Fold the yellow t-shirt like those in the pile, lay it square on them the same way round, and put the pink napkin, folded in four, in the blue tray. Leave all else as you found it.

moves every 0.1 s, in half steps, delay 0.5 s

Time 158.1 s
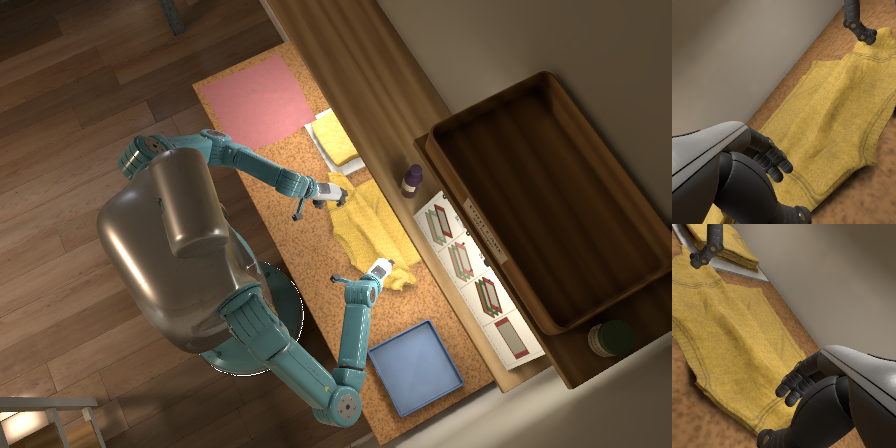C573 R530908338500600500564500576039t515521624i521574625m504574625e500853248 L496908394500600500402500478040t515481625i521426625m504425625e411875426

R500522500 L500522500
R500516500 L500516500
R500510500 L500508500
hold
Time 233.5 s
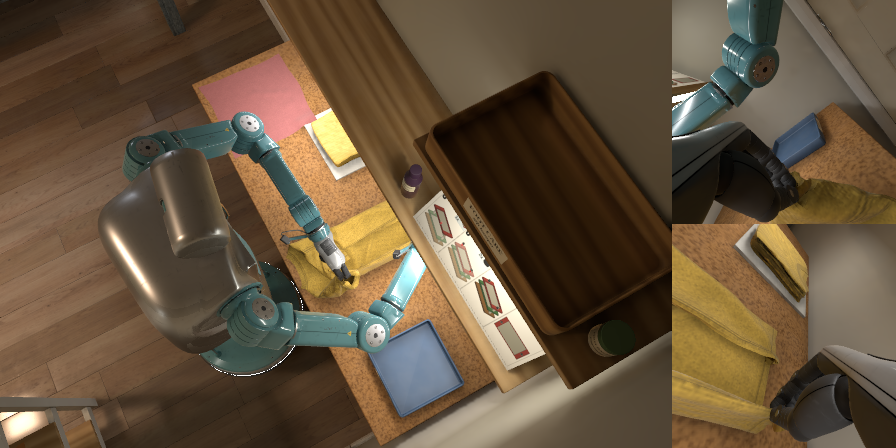C573 R566907371525597493495509600000t515546622i519555625m504553624e519855291 L501896338521592467441539571000t513458622i517444625m504446624e437854428

R490516516496500501500 L485530531498508498500e544402495
R493516515496500501500 L489530530498508498500
R493516513496500499500 L489528524500510498500
R493516513 L489528520500508498500e510488492
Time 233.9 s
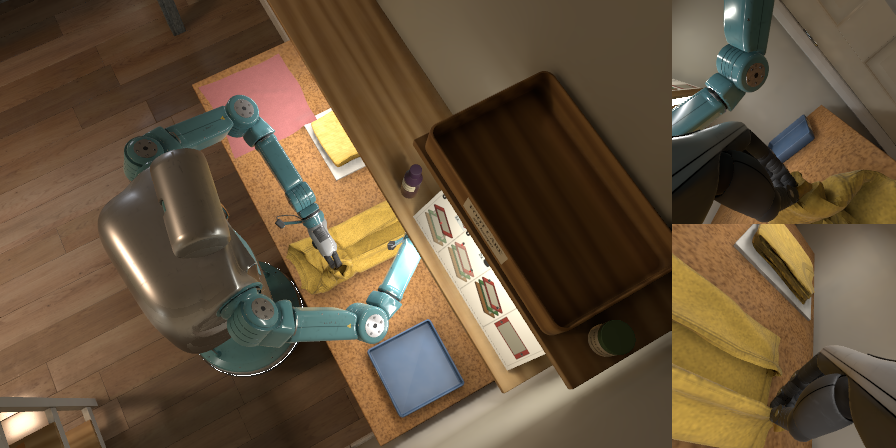C573 R563910377525596490495512599000t515546622i519555625m504553624e519855297 L496900347520591464448541575000t514458623i517444625m504446624e434847438

R496514509498500500500 L491528514500508498500e503508495
R496514507496500499500 L492526510498508498500
R499512506 L494522507
R500510502 L497518505500504500500
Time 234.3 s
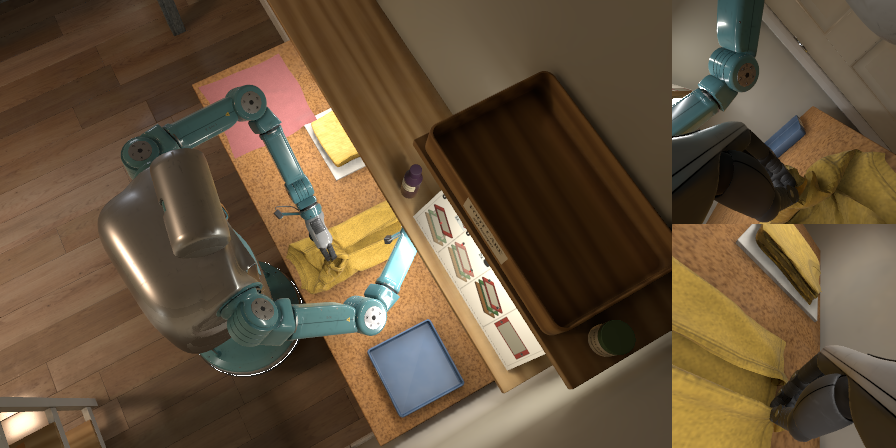C573 R561913381525596487495515599000t515546622i519555625m504553624e518856301 L493906354520591462454542578000t514458623i517444625m504446624e441830438

hold
R498502500 L500502500
hold
hold
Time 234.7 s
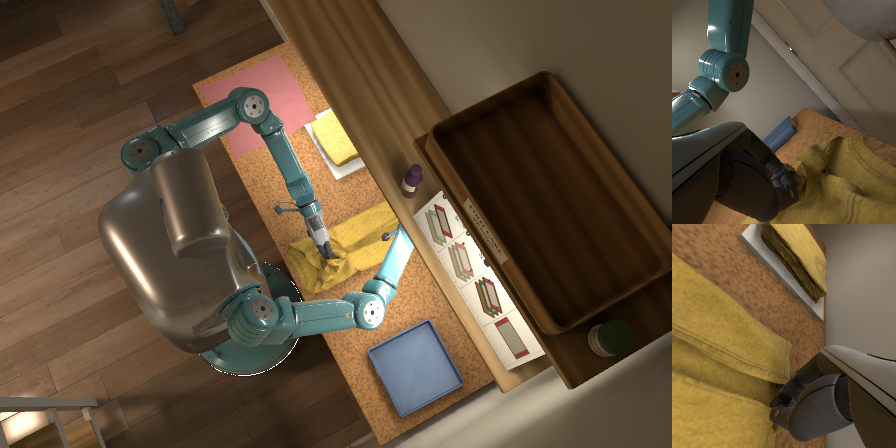C573 R560916382525595485495517598000t515546622i519555625m504553624e517857305 L491912357519590461459544580000t514458623i517444625m504446624e443829436

hold
R500500502t503520490i500482492 L500500502i503517493e494508507
Rt502512495i501488495m500498499 Lt503486494i503512495m500503498e490510510
R499498504t501496501i502499499m500504501 L497500503t502501500i503502499m500497500
R499498504t501490502i504501500m500505502 L497498503t500507502i502497501m500494502
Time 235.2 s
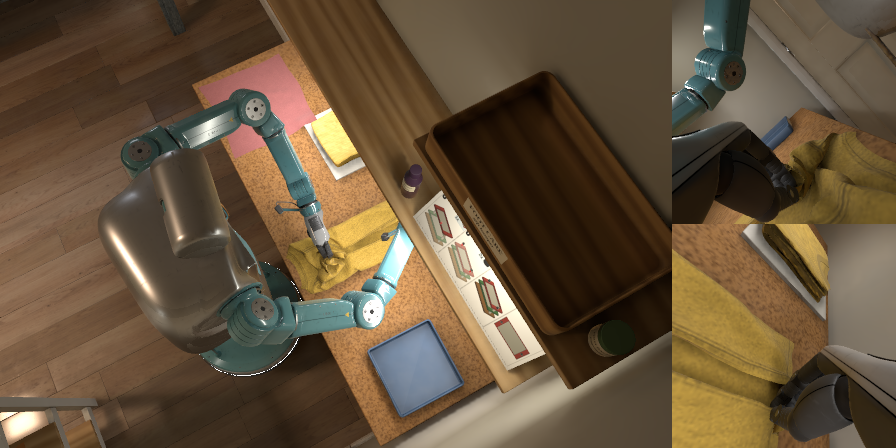C573 R560917383526595485496517598000t515546622i519555625m504553624e517857305 L491914357519590461460543581000t514458623i517444625m504446624e444829435

Rt500484503i502507500m500510502 L497498503t500514502i501491501m500488502
R500500502t500488502i501504500m500504501 L499498506t500510502i501494501m500495501e492506510
R498498502t500490501i501508500m500506500 L499500506t500510500i500492500m500493500
R497496503t500499500i500501500m500501500 L499498506i500494500m500495500
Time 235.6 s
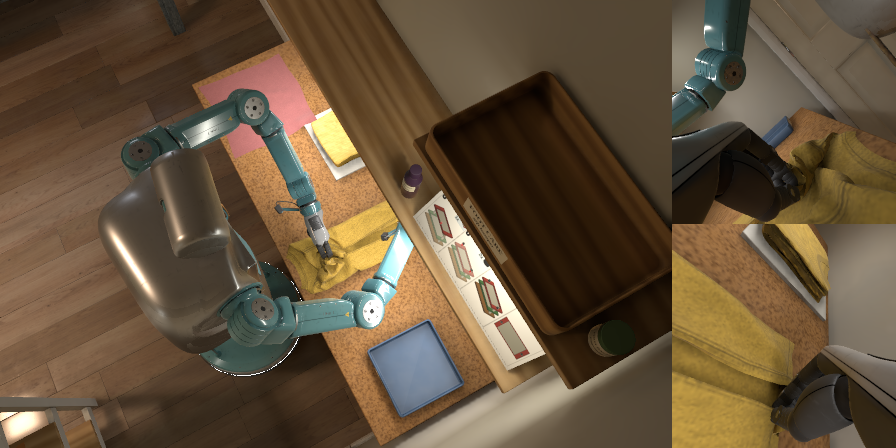C573 R560917383526595485496517598000t515546622i518556625m504554624e517857305 L491913358519590461460543581000t515458623i520444625m504447624e442831436

R500488502502502502500t500496500i500505500m500505500 L500488502502496500500t500504500i500495500
R500482500503504503500t500499500i500501500m500502500 L500480500504492501500
R498474498505506503500t500496500i500505500m500505500 L500472500505486503500
R499468496507508504500t500499500i500501500m500501500 L500466500509484506500
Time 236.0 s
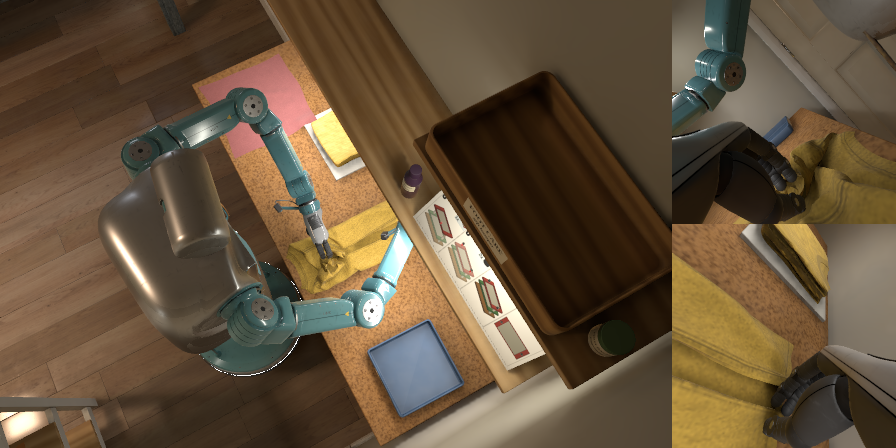C573 R560917383525595485495517598014t515532625i521561625m504561626e516857306 L490913359519590461460543581016t515469625i521438626m504437625e441831437

R499464496509510504500t500496500i500504500m500503500 L498466500509482506500
R497466493512510503500t500498500i500501500m500501500e507492471 L500468498509482506500
R494468482512514503500t500496500i500503500m500503500e506496456 L503474495509480506500m500501500
R491470465513516505500t500499500 L509478486511476507500t500499500i500501500
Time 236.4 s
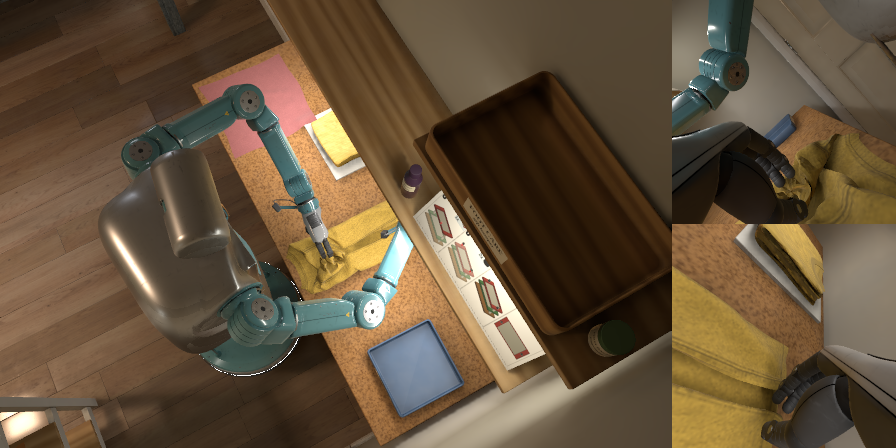C573 R559914384524596486497516599021t515529625i521565625m504565625e517857305 L490910359520591463457542580026t515474624i521433626m504433625e439831440

R489472448515518505500t500497500i500503500m500503500 L515484479510472508500
R488468436520522504500 L520482474510470510500
R485470427520524504500t500497500i500502500m500502500 L521482470508468510500
R484472425520522504500 L521484468508468510500
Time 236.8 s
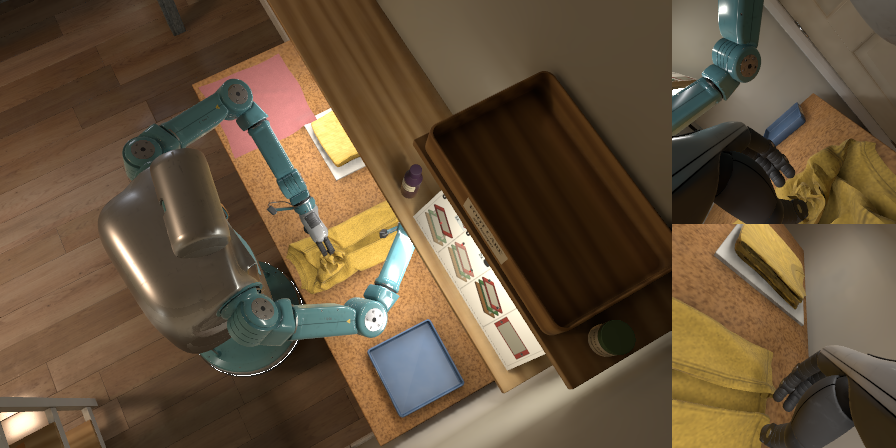C573 R559907383521597491504508600027t515526625i521568625m504568625e518856300 L490903359519594472445534576026t515474625i521433626m504432625e430839446

R485472429518520504500t500498500i500502500m500502500 L521486470508470510500
R486476433515518505500 L520486474508474508500t500499500i500501500m500501500
R487480446511516505500t501498500i500502500m500502500 L515490477507478506500e531500462
R491486459510512502500 L512494482505484505500e525498469
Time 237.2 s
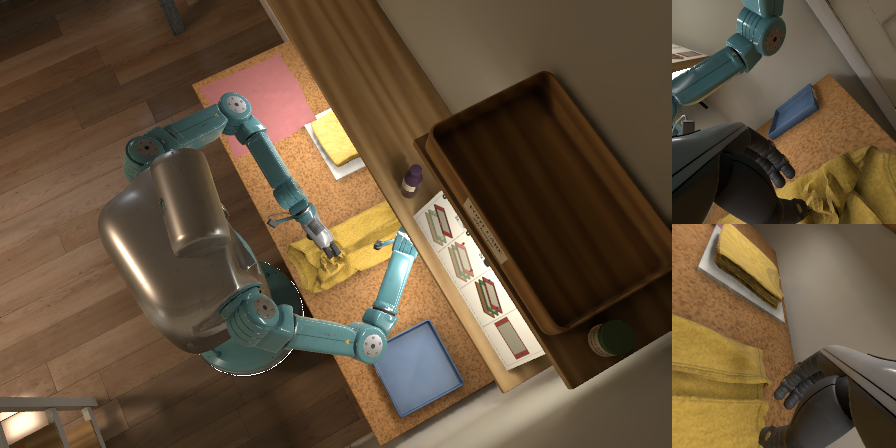C573 R556900372517598500519496598033t515523625i521571625m504571625e517857285 L493900355517597483428525565025t515473625i521433626m504433625e428850441

R495492478 L506496491503492503500
Rt500499500i500501500 L503498497
hold
hold
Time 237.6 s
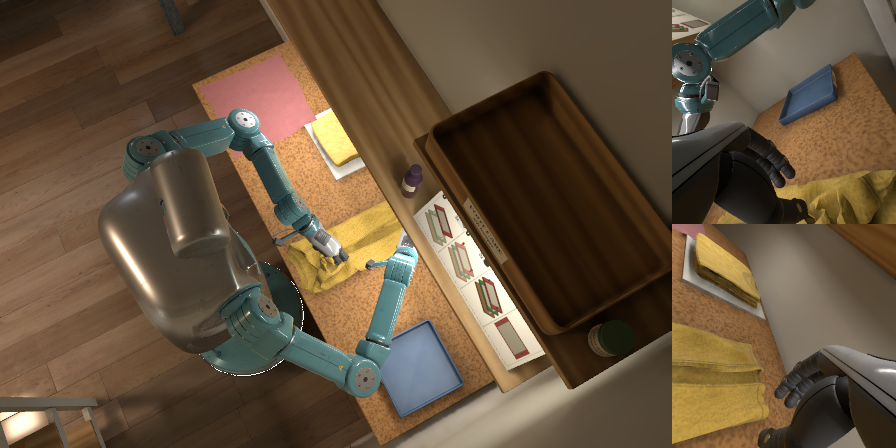C573 R553895357515598510533486593037t515521625i521573625m504573626e513854265 L498897349514599491415516550024t515473625i521434626m504434625e434855431

L501504496498494502500
L502506492497488503500t500499500i500501500
L505510487497482505500m500501500
L508510483494476507500
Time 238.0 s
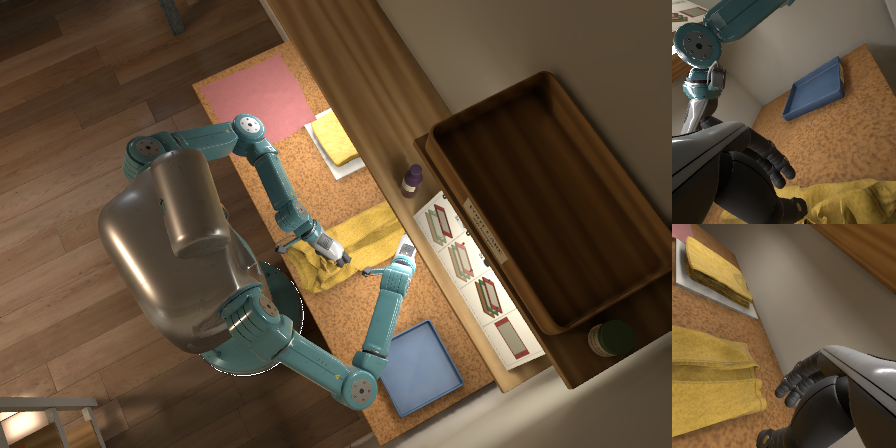C573 R552893353515598513537482591039t515520625i521574625m504574626e511852258 L499896348512599494412514545023t515472625i521434626m504434625e437855427

L506514481494472509500
L506516481494470509500t500499500i500501500
L509518479494468509500m500501500
L509518479493468511500
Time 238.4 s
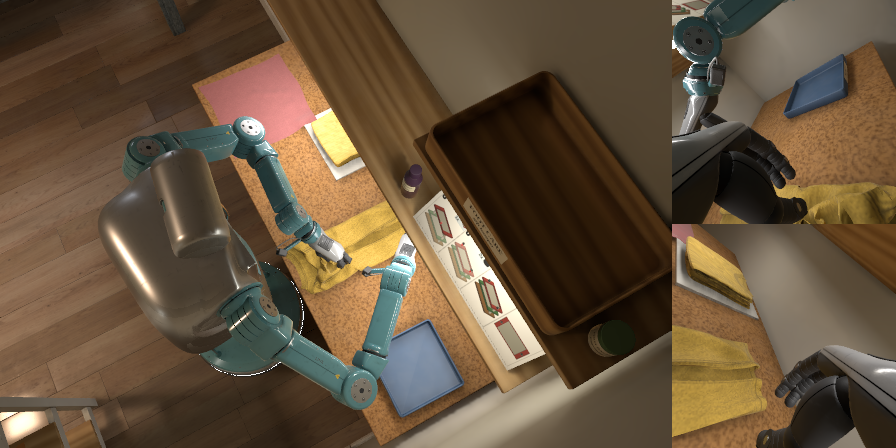C573 R552893354515598513536483591039t515520625i521574625m504574626e511852258 L499897347511599493409513540022t515472625i521435626m504434625e438856426

L506518481494470509500
L506518483496472507500t500499500i500501500e504510462
L505520487496474507500m500501500e503508466
L505522489497476505500e499510469
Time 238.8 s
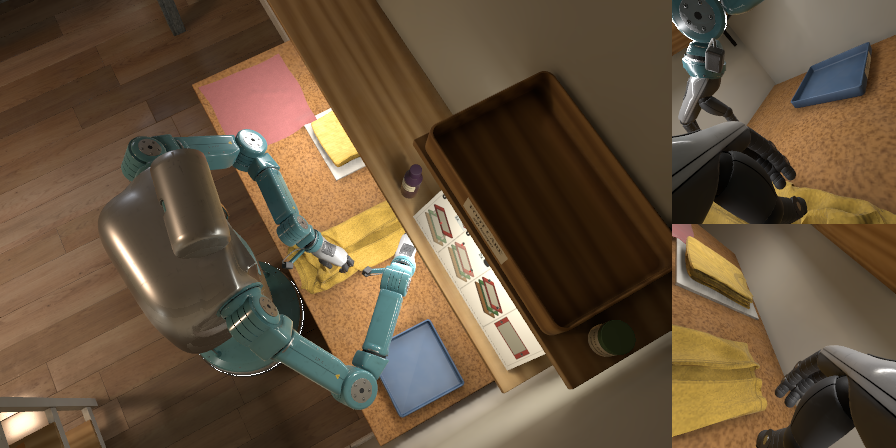C573 R552893354515598513536483592039t515520625i521574625m504574626e511852258 L500900343506599490402508520020t515471625i521436626m504435625e438860418

L501528496498482502500e493514478
L498534502500488500500e490514490
L496536507500490500500
L496530509500492500500
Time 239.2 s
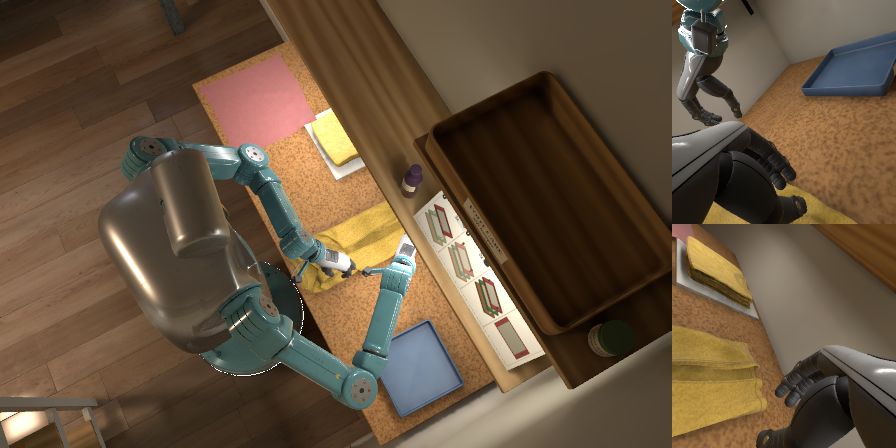C573 R552893354515598513536483592039t515520625i521574625m504574626e511852258 L502904339502599487400502498019t516470625i521436626m504436625e439864409

L490518516500494500500
L487506524500494500500
L485500531500494500500
L482500533500494500500
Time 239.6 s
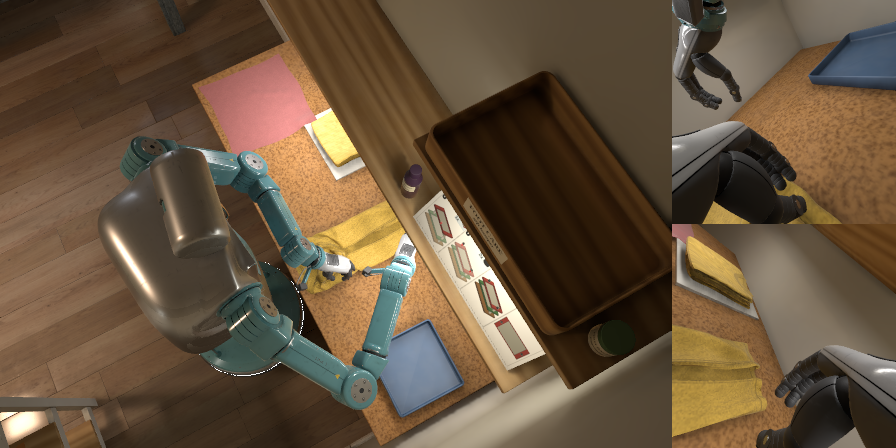C573 R552893354515598513536483592039t515520625i521574625m504574626e511852258 L502910338502599486401500486018t516470625i521437626m504437625e438867404

L482500537
L479500538500496500500
L479500538500496500500e484500535
L479502538500496500500
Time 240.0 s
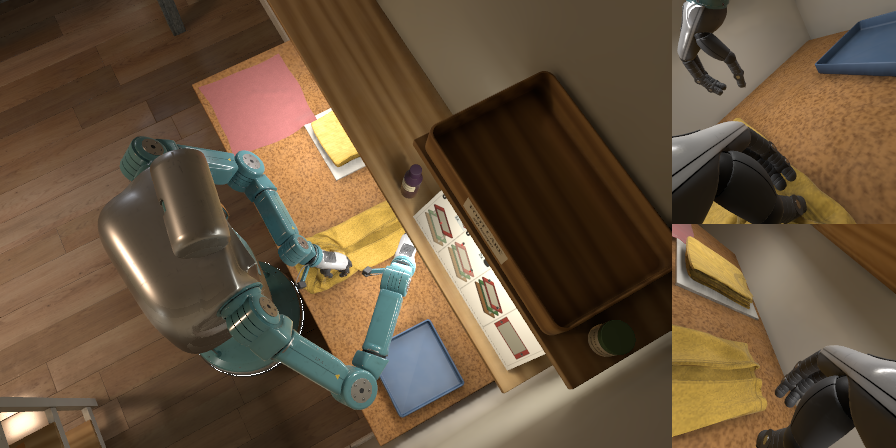C573 R552893354515598513536483592039t515520625i521574625m504574626e511852258 L500913342503599486402500481018t516470625i521437626m504437625e435869406

L481502539502496500500
L482500537
L482500537500498500500
L481500539500496502500
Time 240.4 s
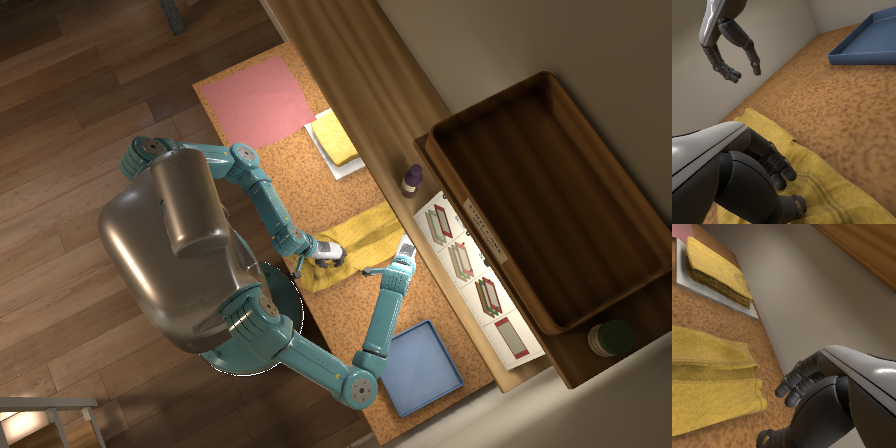C573 R552893354515598513536483591039t515520625i521574625m504574626e511852258 L496913350503599486403500477018t516470625i521437626m504437625e431871412

L481500539
L482500537500498500500e478494534
L484500537e478492534
L484498535500498500500t499502500i500498500m500498500e479492530
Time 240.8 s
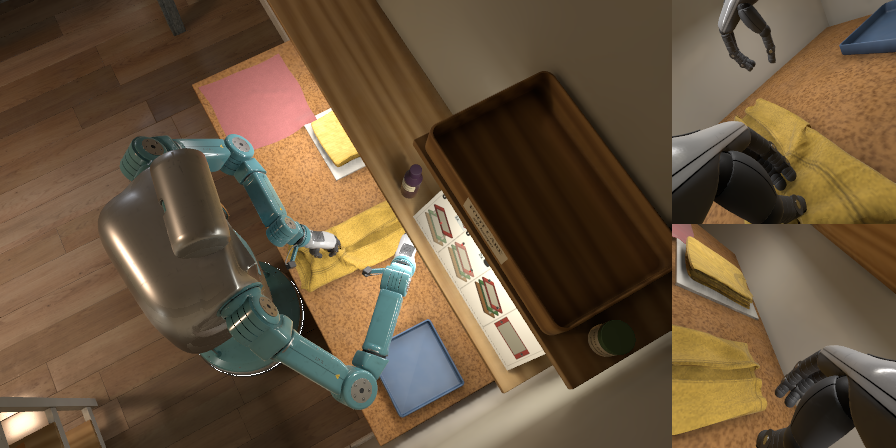C573 R552893353515598513536483591039t515520625i521574625m504574626e511852258 L492913358504599487403500475018t516470625i521437626m504437625e427871419

L484488533502500500500
L486476534i500498500m500498500
L488462534504504501500t500503500i500497500m500497500
L487454532503504503500t500502500i500498500m500498500
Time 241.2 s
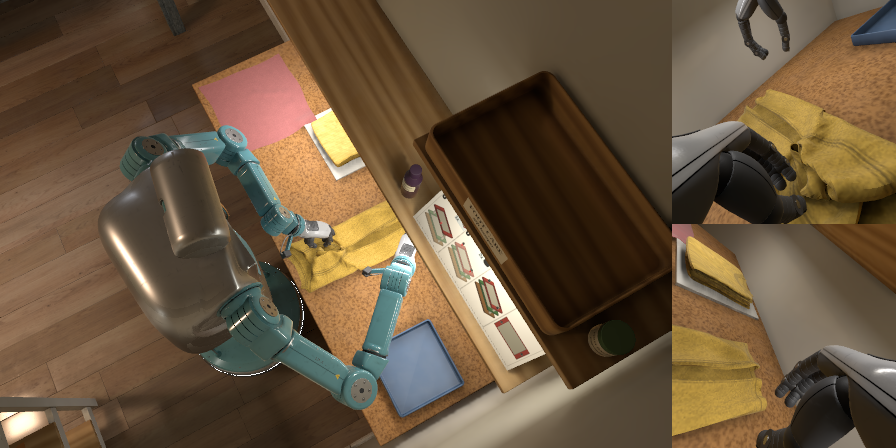C573 R552893353515598513536483591039t515520625i521574625m504574626e511852258 L488913366504599486404500473018t516470625i521437626m504437625e422870426

L487448530503504503500t500505500i500495500m500495500
L490450526506504501500t500502500i500498500m500498500
L493458523506504501500t500505500i500495500m500495500e505472524
L494468517e506476520
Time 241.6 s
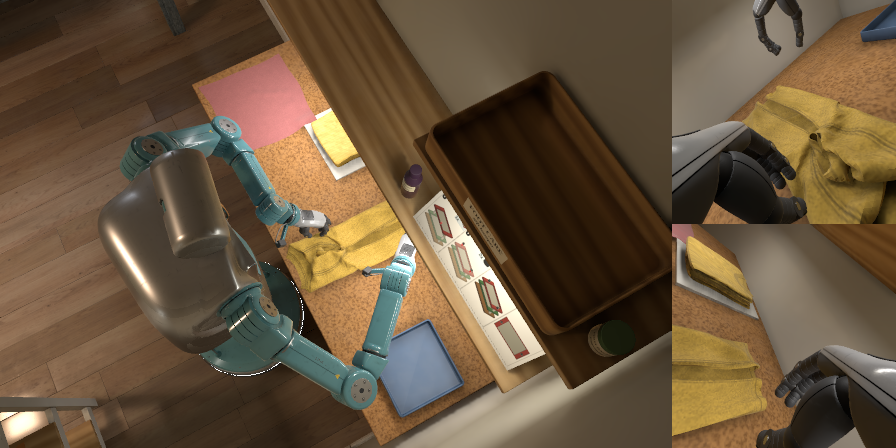C573 R552893353515598513536483592039t515520625i521574625m504574626e511852258 L484910373504599487404500473021t515471625i521435626m504435625e418868433

L496482509
hold
L500498500
hold
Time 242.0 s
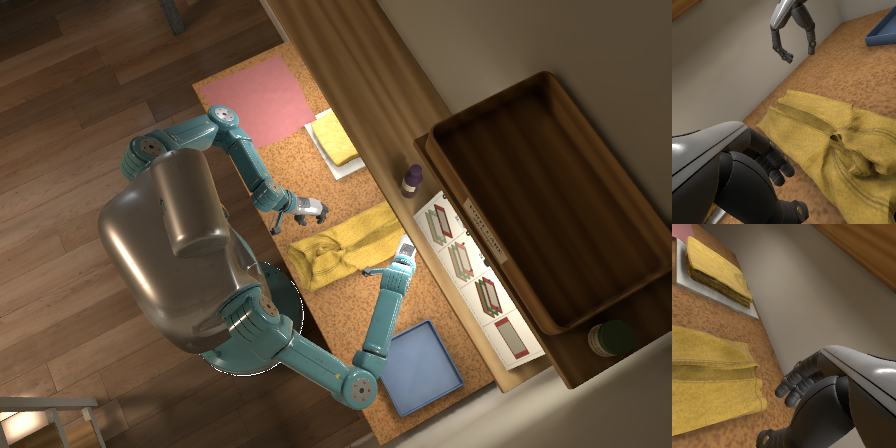C573 R552893354515598513536483592039t515520625i521574625m504574626e511852258 L482899379503600491403500477029t515475625i521431626m504431625e417863439

R500502498
R500502498500502500500 L500496500e487516487
Re496492501 L500486500e475528472
R500502500e493486505 L500476500e469524462
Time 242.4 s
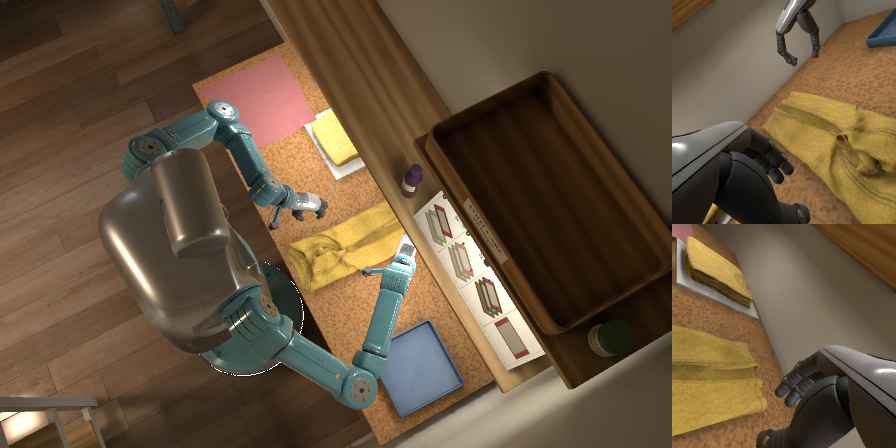C573 R552893354515598513536483591039t515520625i521574625m504574626e511852258 L481896381502600491403500477035t515478625i521428626m504428625e418860441

Re490482506 L500470500e470514461
Re490478506 L500466500e472504461
R500500500e490478506 L500466498e474500461
Re490480506 L500468500e476498462
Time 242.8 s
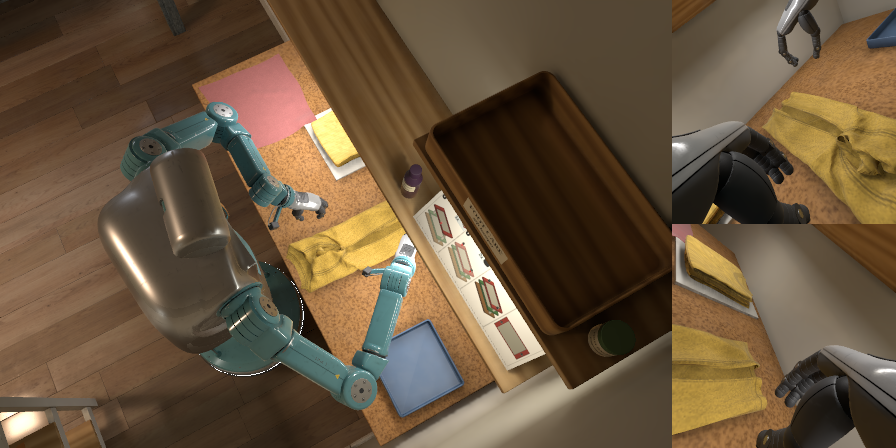C573 R552893353515598513537483591039t515520625i521574625m504574626e510852258 L481895381502600491403500477036t515478625i521428626m504428625e417861441

Re491484504 L500474500e478502462
R500498500 L500484500e482510463
R500498500 Le485516466
R500500500
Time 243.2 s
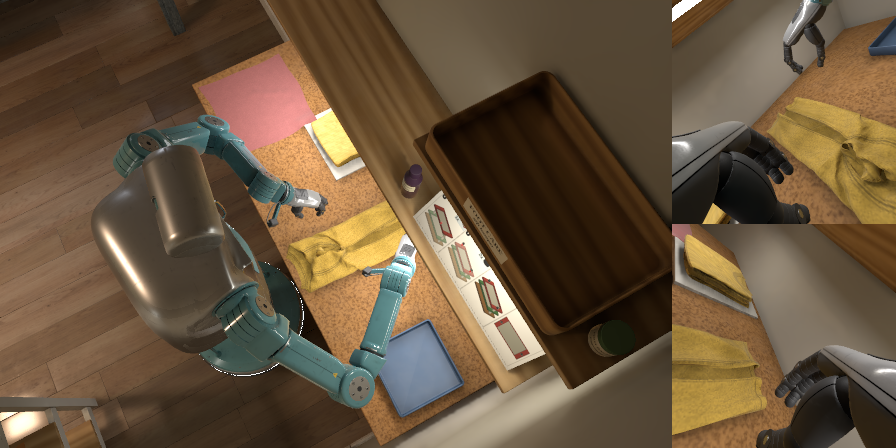C573 R552894353515598513537483591039t515520625i521574625m504574626e509848259 L481888381502600491403500477036t515478625i521428626m504428625e411865433

hold
hold
hold
R483502494500498502500t500499500m500501500 L497504497500504500500t500501500i500499500m500499500
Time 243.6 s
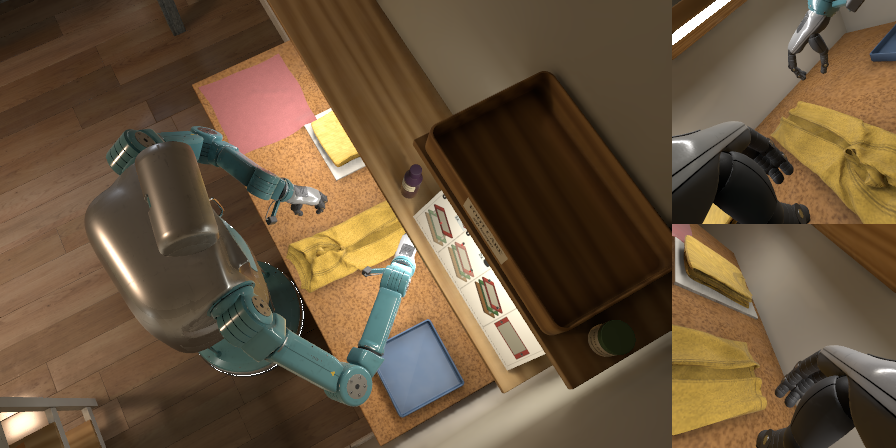C573 R552893353515598513537483591039t515520625i521574625m504574626e507844260 L481884381502600491403500477036t515478625i521428626m504428625e406865425

R462504487497498503500i500501500m500502500 L495508495502506500500t500502500
R443508481497498505500 L492514490502508500500i500499500m500499500
R431510477496498507500t500498500i500502500 L490516490502510500500i500498500m500499500
R420514474494496509500 L489520487502512500500m500499500
R412514472494496509500t500498500i500502500m501501500 L487520487502514500500t501502500m500498500
